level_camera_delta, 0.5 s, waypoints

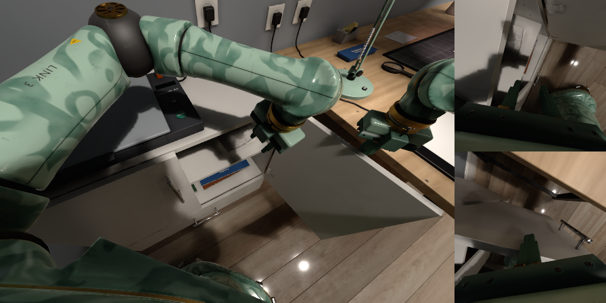R 361 369 236, 0 100 0, 92 0 -40, 0. L 89 350 264, -16 95 25, 57 30 -77, 39. Camera 1150, 0 83 55, 100 0 0

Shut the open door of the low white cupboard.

R400500451500513500501 L433407510485488490527
